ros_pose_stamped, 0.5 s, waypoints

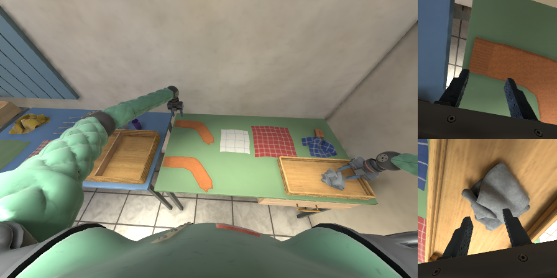R 474 -793 901, 14 18 -97, -84 -50 -21, 47. L 970 246 902, 0 0 -100, -5 -100 0, 56. Base. Head 0 52. Camera 139 -6 1668, 61 0 -79, 0 -100 0
right_pose: {position: {x: 0.4744, y: -0.7934, z: 0.9005}, orientation: {x: -0.867, y: 0.485, z: -0.019, w: 0.113}}
right_gripper: {position: 0.0475}
left_pose: {position: {x: 0.9697, y: 0.2464, z: 0.9015}, orientation: {x: -1.000, y: 0.024, z: -0.001, w: 0.002}}
left_gripper: {position: 0.0556}
base: {forward: 0.0000, left: 0.0000, turn_left: 0.000}
head: {pan: 0.000, tilt: 0.907}

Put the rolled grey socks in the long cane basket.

right_pose: {position: {x: 0.4737, y: -0.8259, z: 0.8916}, orientation: {x: -0.947, y: 0.230, z: -0.027, w: 0.222}}
right_gripper: {position: 0.0505}
left_pose: {position: {x: 0.9698, y: 0.2463, z: 0.9015}, orientation: {x: -1.000, y: 0.024, z: -0.001, w: 0.002}}
base: {forward: 0.0000, left: 0.0001, turn_left: 0.000}
